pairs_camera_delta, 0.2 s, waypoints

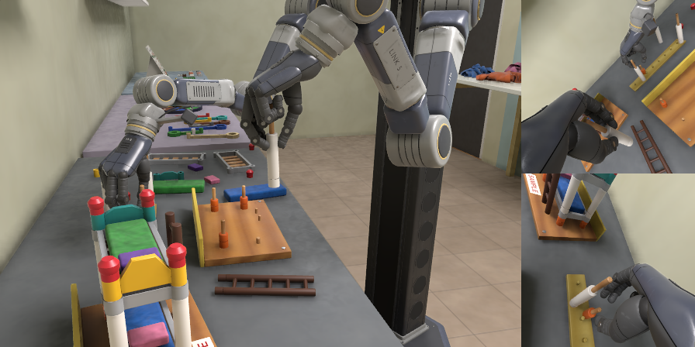R -248 66 880, 1 95 32, -43 29 -85, 26, tips 15 26 124, 24 67 126, 7 68 125, -10 40 66, -22 39 59. L 20 -51 695, 1 95 31, 100 -1 -1, 9, tips 14 -35 124, 24 -58 125, 6 -60 125, -10 -43 56, -22 -42 50. Base. Camera 426, -1 -95 -32

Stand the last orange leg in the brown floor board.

R: position x=+0 y=+4 z=+2 grip=-1 thumb thumb_x=+0 thumb_y=+0 thumb_z=+0 index index_x=+0 index_y=-1 index_z=+0 middle middle_x=+0 middle_y=+0 middle_z=+0 ring ring_x=+0 ring_y=+0 ring_z=+0 little little_x=+1 little_y=+0 little_z=-1 | L: position x=+0 y=+0 z=+0 grip=-9 thumb thumb_x=+3 thumb_y=-17 thumb_z=-6 index index_x=-2 index_y=+11 index_z=-4 middle middle_x=-1 middle_y=+9 middle_z=-4 ring ring_x=+0 ring_y=+1 ring_z=+0 little little_x=+0 little_y=+0 little_z=+0 | base forward=+0 left=+0 turn_left=+0.0
